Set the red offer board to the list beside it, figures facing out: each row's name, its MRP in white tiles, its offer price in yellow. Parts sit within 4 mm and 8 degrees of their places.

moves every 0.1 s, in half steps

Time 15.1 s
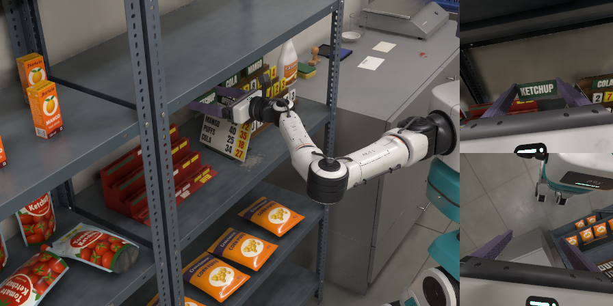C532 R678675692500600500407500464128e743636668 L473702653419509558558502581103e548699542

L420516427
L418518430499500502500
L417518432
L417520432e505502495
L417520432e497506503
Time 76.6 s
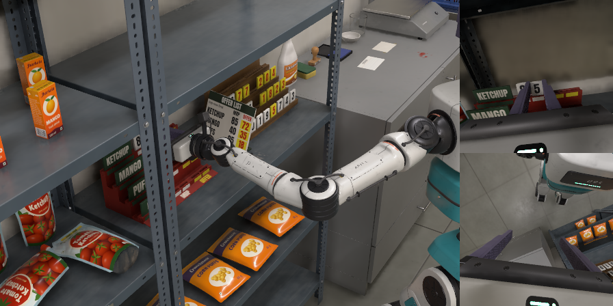C532 R678675692500600500407500464128e744636668 L436720640420509559559500581031e544715549

L500500500500500500510
L500500500500500500509
hold
hold
hold
hold
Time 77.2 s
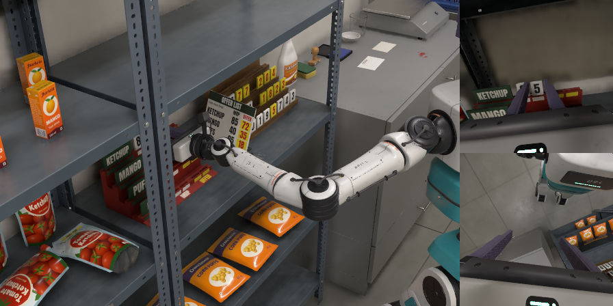C532 R678675692500600500407500464128e744636668 L436720640419509559559500581040e544715549

L502500500e502508500
L516498496
L534494496
L554484509
L567476526
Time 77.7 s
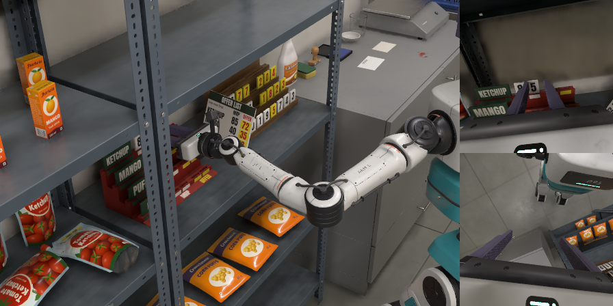C532 R678675692500600500407500464128e743636668 L443719640419509558559500581040e547718545

L578470538e513522493
L587468542e510524498
L589466543
L590468545500500500500
L588472554e485494516
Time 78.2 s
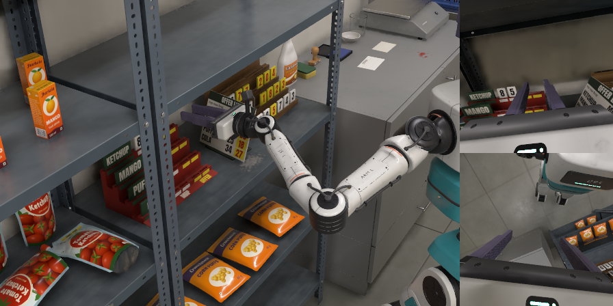C532 R678675692500600500407500464128e744636668 L467710651419509558558500581040e549721544

L584476561e474486529
L577482567e465470540
L574488572
L570492579
L565498585
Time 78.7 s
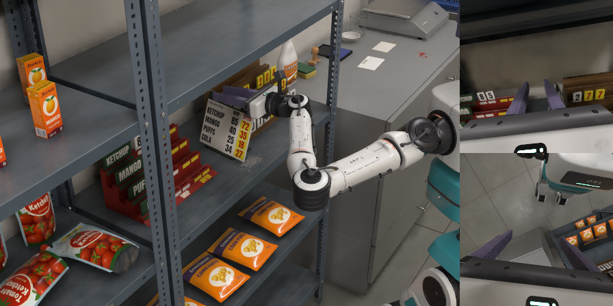C532 R678675692500600500407500464128e743636668 L488705670419509558558500581040e539710557

L559504588
L557512589
L551526588500500500500e479442613
L544540586e489456612
L533558580e498472608
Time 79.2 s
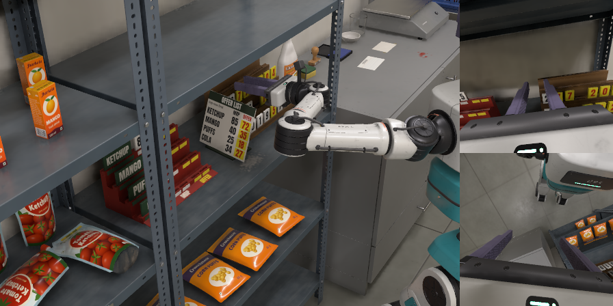C532 R678675692500600500407500464128e743636668 L503711694419509558558500581040e532692586

L522566571
L513572561
L505564550
L491544539e504526538
L479524532
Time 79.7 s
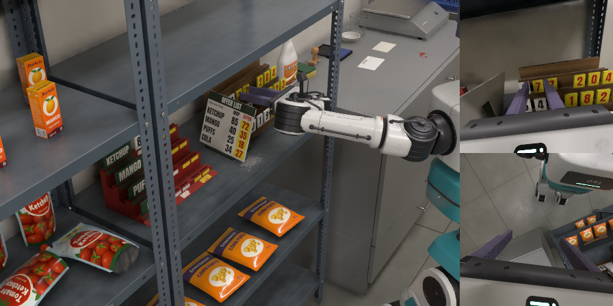C532 R678675692500600500407500464128e743636668 L506727711419508558558500581040e533694607

L475512523
L480502518
L488500509
hold
hold
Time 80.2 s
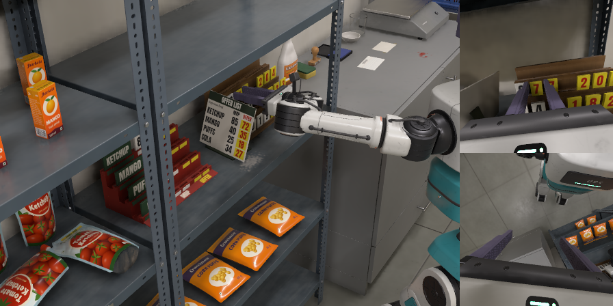C532 R678675692500600500407500464128e744636668 L501729714419509558558500581040e534695609

hold
L500500500500500500480
hold
hold
hold
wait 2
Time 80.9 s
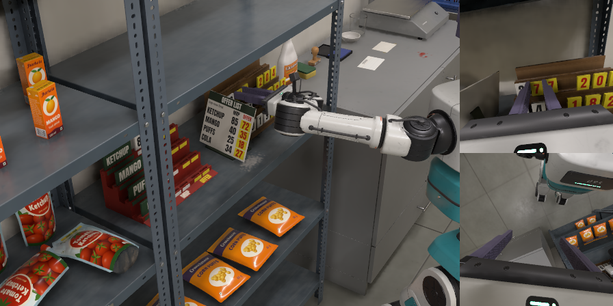C532 R678675692500600500407500464128e744636668 L501729714419509558558500581031e534695609

L498490500
L498470500
L505460497
L517466487
L521468476
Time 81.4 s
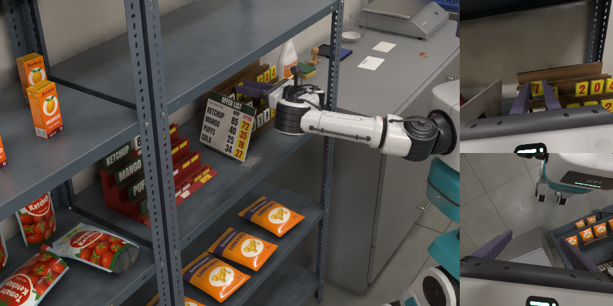C532 R678675692500600500407500464128e744636668 L503722713419509558559500581031e533693606

L517462463
L510450450499500502500
L498436436
L483434426498500500500
L473442418496500501500
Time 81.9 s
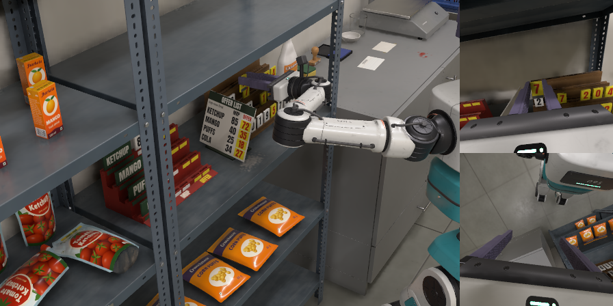C532 R678675692500600500407500464128e744636668 L504707698419509558559501581031e532692589

L462456415497498503500
L453470411
L444482411499500502500
L439494412497500503500
L435502415497500505500e539560418
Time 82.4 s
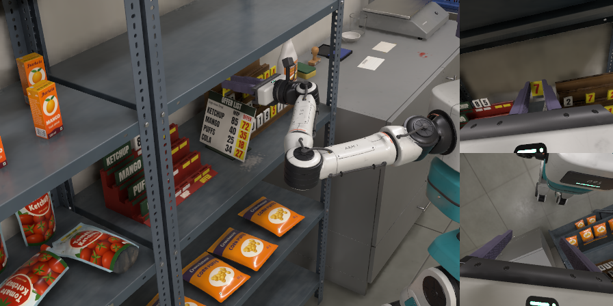C532 R678675692500600500407500464128e744636668 L490700673419509558558505581031e537704561

L430508421e542558428
L424514428499500502500e539546443
L419522434497500503500e533532459
L413528443497500503500e524520471
L410536453e514506482
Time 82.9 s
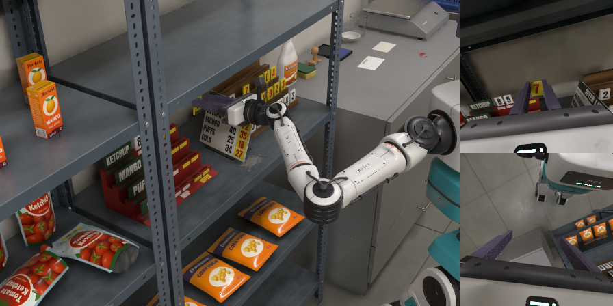C532 R678675692500600500407500464128e744636668 L469705654419508558559509581031e546716546

L412538462498498500500e503498495
L419538473496498501500e495496505
L431532489e487494516
L447524503
L468514510500500502500
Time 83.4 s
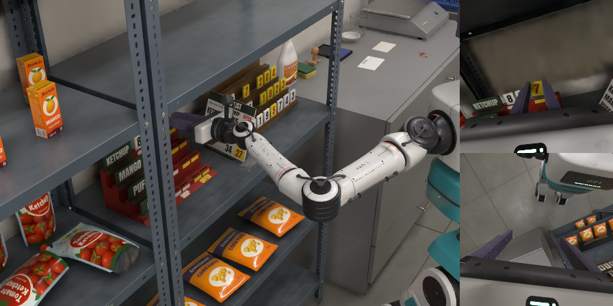C532 R678675692500600500407500464128e744636668 L448714649419509557558511581031e544714548

L487504505
hold
L502500500
hold
L500502500498500499500
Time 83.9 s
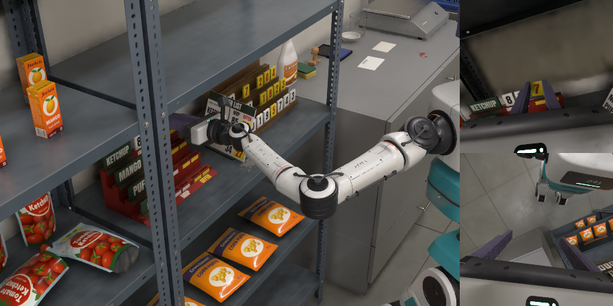C532 R678675692500600500407500464128e743636668 L446715650419508557558511581031e544714549

L500500500497500495500
L500498500496498493500
L500500500496498493500
L500500502496500493500
L500500500494500493500
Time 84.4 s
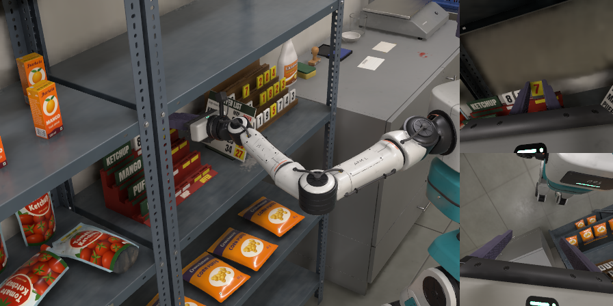C532 R678675692500600500407500464128e743636668 L446715650419515556558510581031e543711549

L497502503
L492506508
L488510509
L487508507
L493508504
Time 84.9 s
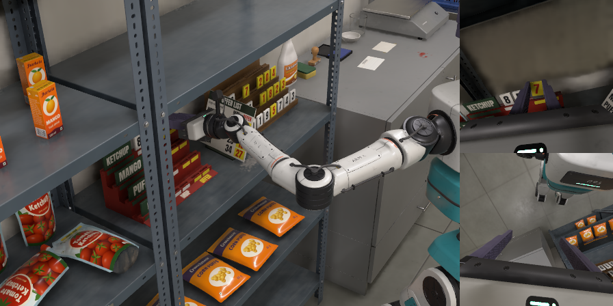C532 R678675692500600500407500464128e743636668 L444716651419517556558511581031e541709552

L498512500
L500512502
L503512505
L501514504502500493500
L498518500513500486500
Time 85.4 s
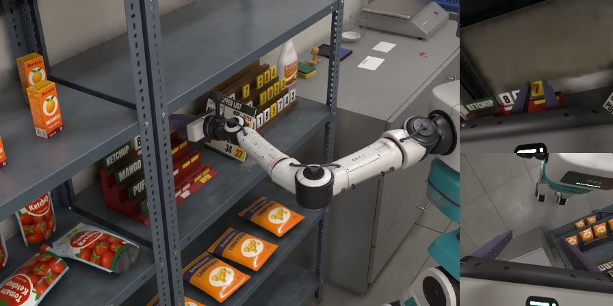C532 R678675692500600500407500464128e743636668 L444717651419516556558509581031e541709552

L498522499515502486500
L498524499508502490500
L500526500
hold
hold
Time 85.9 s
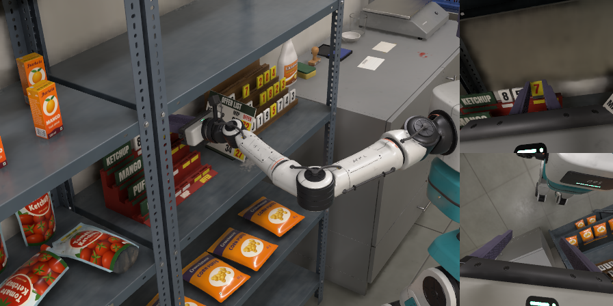C532 R679675692500600500407500464128e743636668 L443717651420515558558500581031e542710551

L500518502
L500510502
L500504502
L500498502
hold
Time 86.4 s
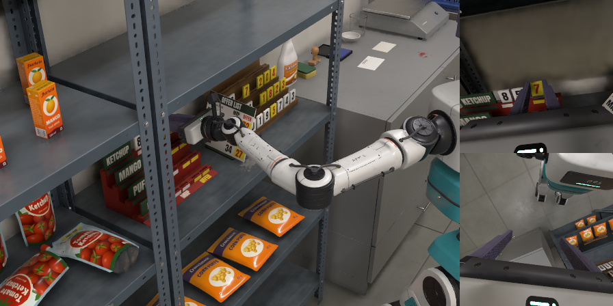C532 R678675692500600500407500464128e743636668 L443717651420517558558500581031e541709552

L500496500
hold
hold
hold
L500500500499500504500
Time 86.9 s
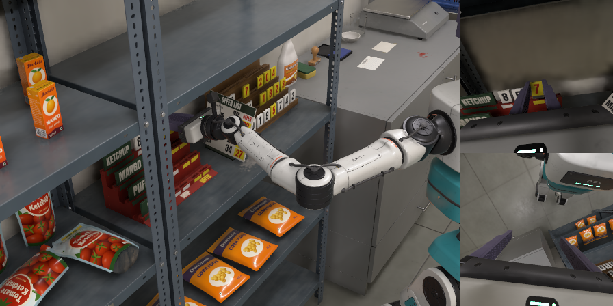C532 R678675692500600500407500464128e743636668 L443717651420518558559500581031e541709552

L500500502498500509500
L500498502498500509500
L500498500498500509500
L500498500496500509500e502512500
L502500501496500509500
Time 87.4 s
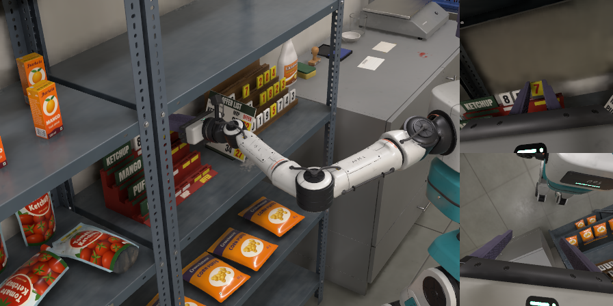C532 R678675692500600500407500464128e743636668 L443716651419512557558507581031e542711552

L502500501498500509500
L500500502498500509500
L500502502
L500506500
L500508498
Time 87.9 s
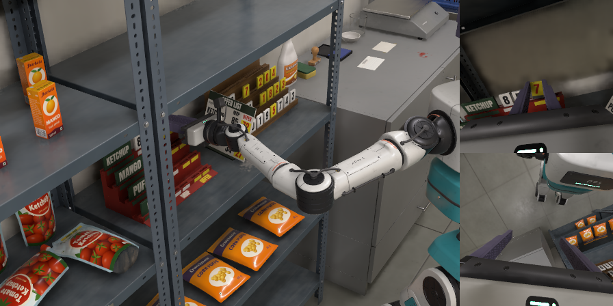C532 R678675692500600500407500464128e743636668 L444717652418509557558511581031e542712552

L500508498
L500506500
hold
hold
L501500504
L503502505502500500500
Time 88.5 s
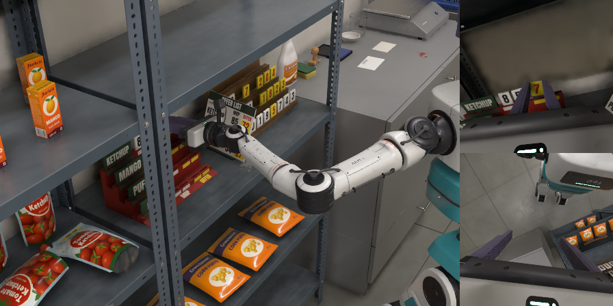C532 R678675692500600500407500464128e743636668 L444718652418509557558511581031e542713552

L503502503505500497500
L498504499511500493500
L497506497512500491500
L497508497511500493500
L498508499
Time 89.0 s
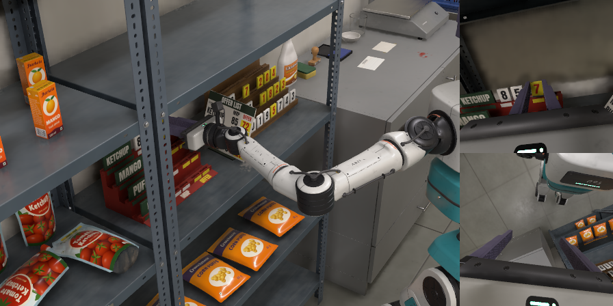C532 R678675692500600500407500464128e743636668 L444719651419509557558501582031e542714551

L498506499
L498504499
hold
hold
L498500499500500498510
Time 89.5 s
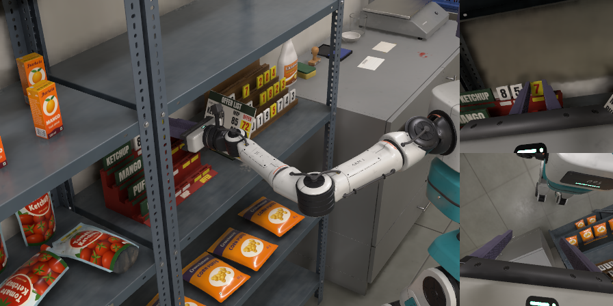C532 R678675692500600500407500464128e743636668 L443720651419509558558500581031e542714551

L498500499500500498509
hold
L500500500
L510498498
L529494493
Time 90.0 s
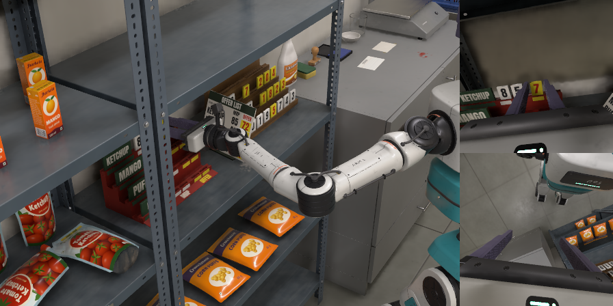C532 R678675692500600500407500464128e743636668 L445720650419509558558500582040e543714551

L550488495e519518477
L568476508e517516479
L582468521e513508484
L591466526e508506492
L595468534e501502498
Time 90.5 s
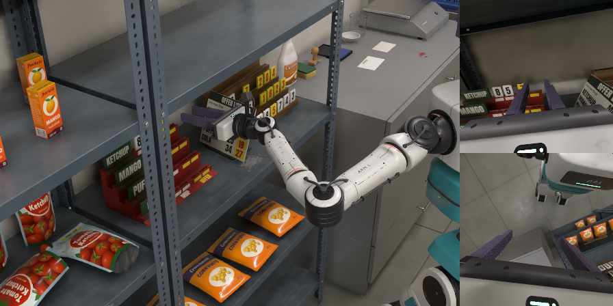C532 R678675692500600500407500464128e743636668 L466713654419509558558500582040e547717546

L594470544e489494513
L587476558
L581484568
L575492576
L567496584
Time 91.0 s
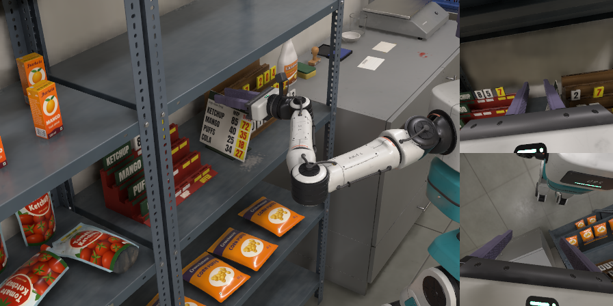C532 R678675692500600500407500464128e744636668 L489708672419509558558500582040e539709556

L563500587
L563504587
L561512588
L561520586
L562528583
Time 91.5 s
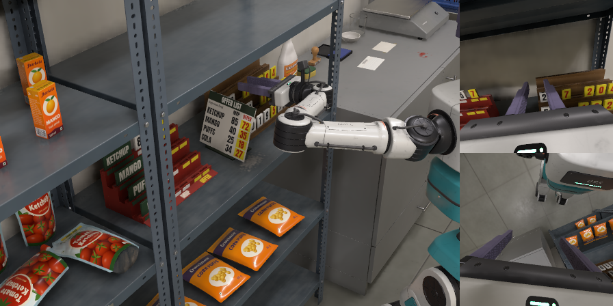C532 R678675692500600500407500464128e744636668 L507711696419509558558500582040e532692586

L562534581
L559540578
L558546576
L558550576500502500500e531506606
L558550576e538510602
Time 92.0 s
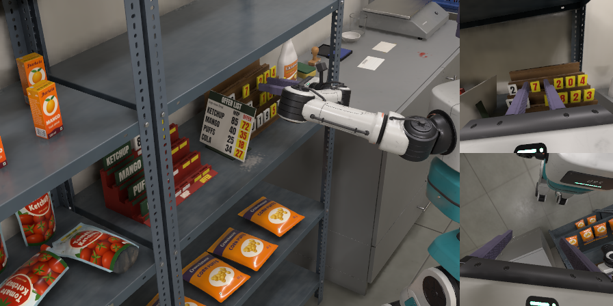C532 R678675692500600500407500464128e744636668 L523723717419509558558500581040e537690618

L556550575e545518598
L558550574
L555546571
L546538561
L527530549
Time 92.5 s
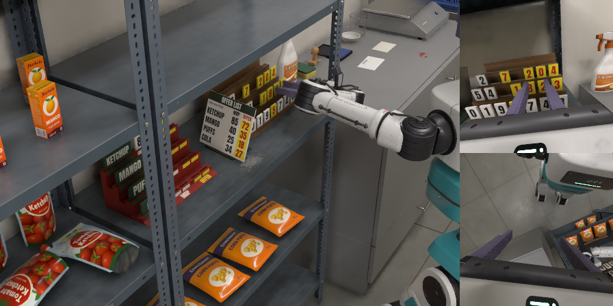C532 R678675692500600500407500464128e743636668 L537736736419509558558500581040e551697641

L502518541
L485508531
L480502519
L485500512
hold
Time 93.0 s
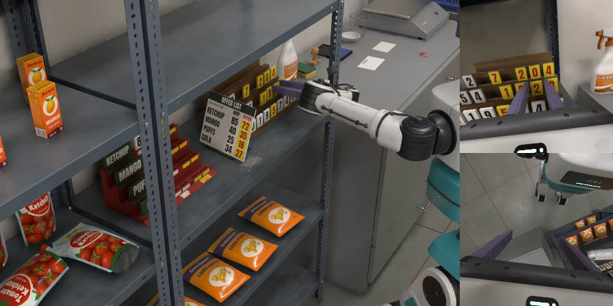C532 R678675692500600500407500464128e743636668 L534737742419509558558500581040e554700645

L498500500
hold
hold
L498500500500500500480
hold
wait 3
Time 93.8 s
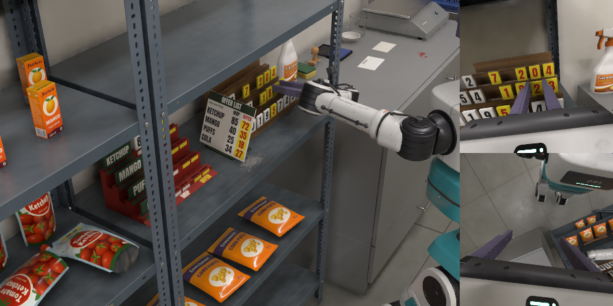C532 R678675692500600500407500464128e744636668 L534737742419509558559500581031e554700645

hold
L500488500
L500470500
L505462497
L515468488
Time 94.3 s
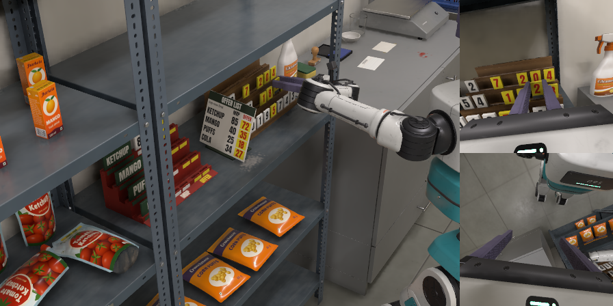C532 R678675692500600500407500464128e743636668 L534732742419509558559500581031e553697644

L517474479
L509478469e487476483
L491474457502500500500
L467468442
L450464432502498500500
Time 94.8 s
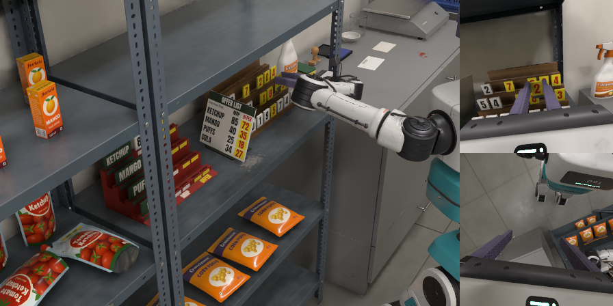C532 R678675692500600500407500464128e743636668 L534725732419509559559499581031e547691635

L444460427502498500500
L444458424502500500500
L443456422503500497500
L441456422
L442456424502498500500e476498397
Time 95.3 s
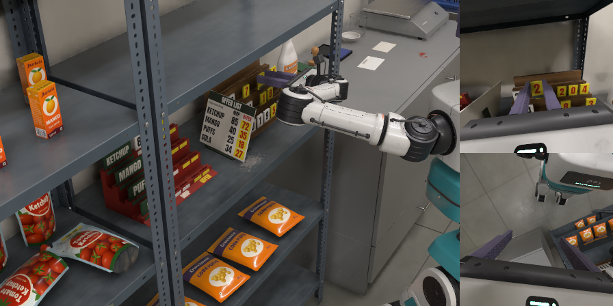C532 R678675692500600500407500464128e743636668 L518713710420509559559496581031e534688608

L444458424502498500500e481508393
L443460422e489520389
L441464420502500500500e498528387
L440470418504500499500
L440476418
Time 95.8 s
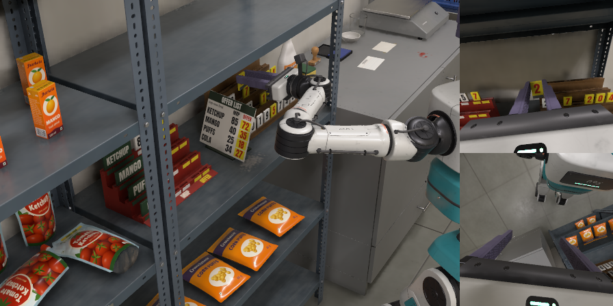C532 R678675692500600500407500464128e743636668 L501702688420509559559494581031e532695577

L440482416502498500500
L436492417504498499500
L430504421
L424514426502500500500
L420522436501500498500
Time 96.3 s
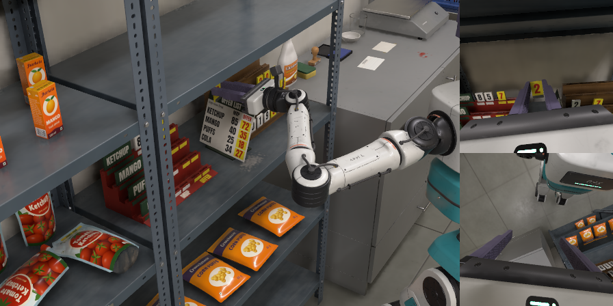C532 R678675692500600500407500464128e743636668 L483702666419508559558492581031e541711553

L416530447501500498500
L411536457502500500500e517518479
L413538466502500500500e508512492
L419536475e500504502
L431532489502498500500
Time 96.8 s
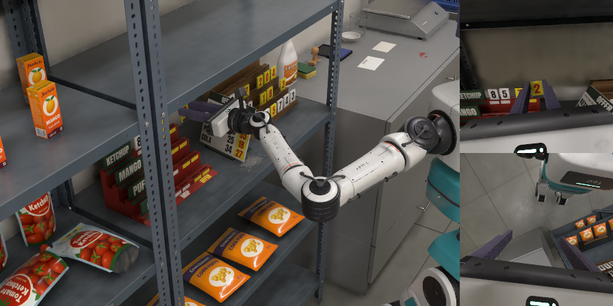C532 R678675692500600500407500464128e744636668 L459711655420509559558490581031e545715548

L450524505
L469516510
L487506505
L499500502
hold
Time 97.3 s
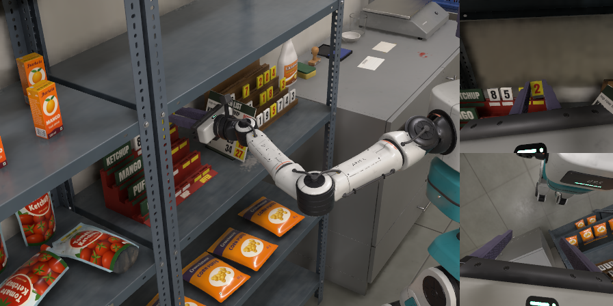C532 R678675692500600500407500464128e744636668 L451715656419508559558489581031e542714551

hold
L495504503500502498500
L490508509
L488508509
L491506506
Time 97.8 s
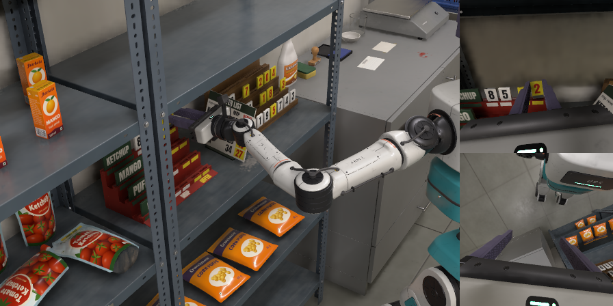C532 R678675692500600500407500464128e744636668 L449716658420509559558489580031e541712553

L495510503
L498514500
L500510498
L497504497498500500500
L500504500489500507500
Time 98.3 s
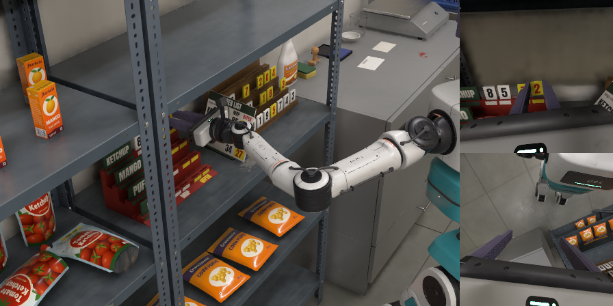C532 R678675692500600500407500464128e744636668 L448718658420509559558489581031e541712553

L503508505483500513500
L503510505488500509500
L503508503
L502504501
hold
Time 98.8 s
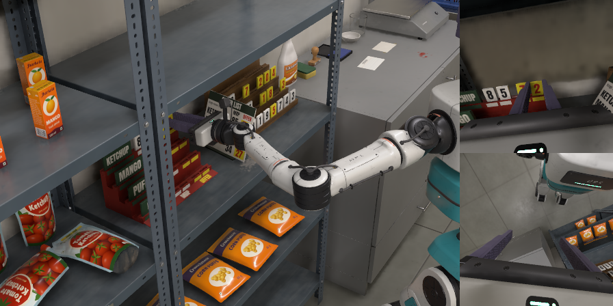C532 R678675692500600500407500464128e744636668 L449720659419509558559500581031e541712554

hold
L500500500500500500510
L500500500500500500509
hold
hold
L508498498
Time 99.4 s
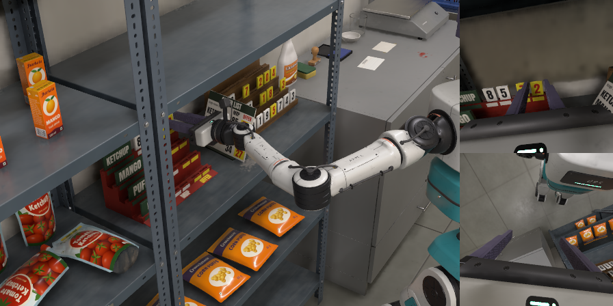C532 R678675692500600500407500464128e744636668 L449720659419509558559500581040e541712554

L521494495
L535484501
L545468515
L553454532
L565448543
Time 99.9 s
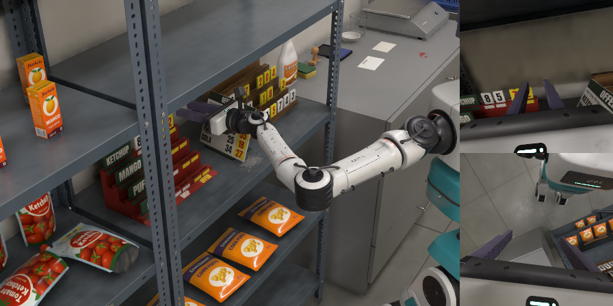C532 R678675692500600500407500464128e744636668 L461712663419509558559500581040e541711552

L572448550
L575454553
L577464559
L578476563
L579492567
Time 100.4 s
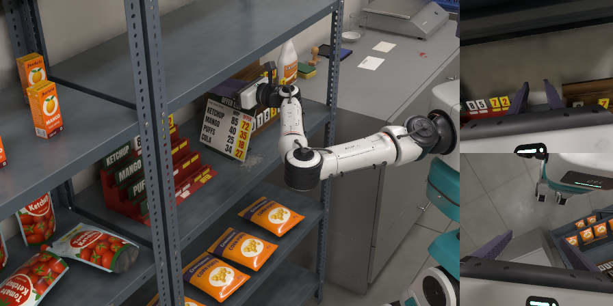C532 R678675692500600500407500464128e744636668 L483702679419509558559500581040e536703563

L577506567
L574526564e484458576
L571546558
L560558551
L554576544
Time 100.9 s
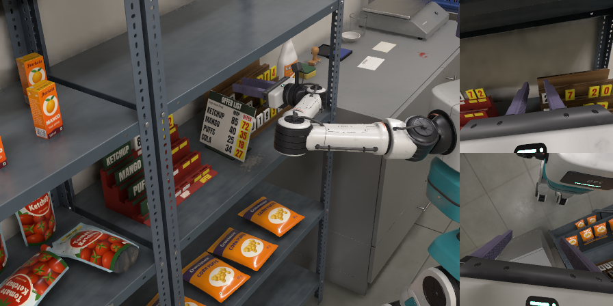C532 R678675692500600500407500464128e744636668 L502713695419509558559500581040e532694584

L549584539e500506581
L546586536e501518578
L539580531
L534568527500500500500
L519550524
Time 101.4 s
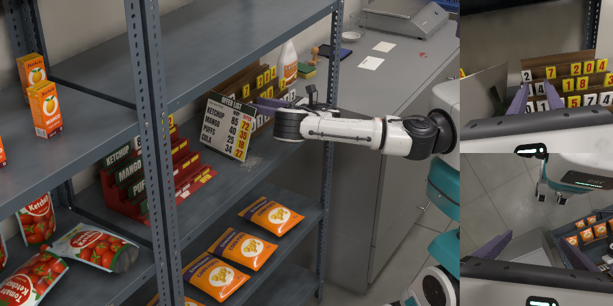C532 R678675692500600500407500464128e744635668 L513735704419508558559500581040e532697604

L496530524
L483514521
L480504519
L485500512
L493500504
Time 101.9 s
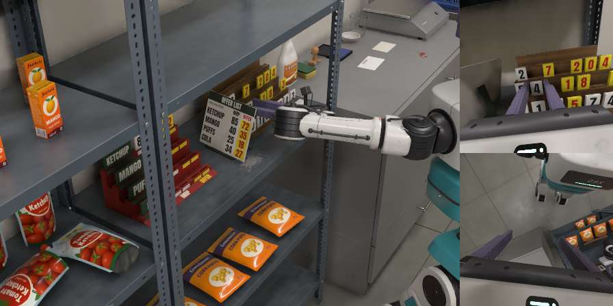C532 R678675692500600500407500464128e744635668 L509737708419509558558500581040e533699609

L498500500
hold
hold
L498500500500500500480
hold
hold
